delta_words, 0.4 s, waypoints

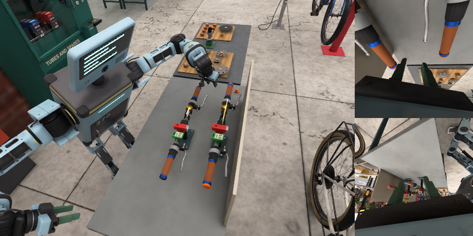R -431 759 276, 58 69 43, -76 27 60, 49. L 159 759 1007, 30 89 34, -76 1 65, 40. Base. Camera 987, -5 72 69, 100 6 0

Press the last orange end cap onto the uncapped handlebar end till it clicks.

R right 0 L right 96 down 54 away 114 tipaway 1 cw 10 tipright 1 B500500500
